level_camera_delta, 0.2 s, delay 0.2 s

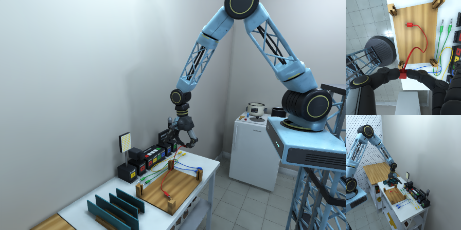R 71 450 930, 10 99 -2, -72 9 69, 14, tips 0 -20 157, 30 124 158, 0 17 160, -30 126 155. Camera 710, 0 28 96, 100 -1 0

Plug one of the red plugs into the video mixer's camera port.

R459501533501465509486t500520488i500500500m500468477r500499501
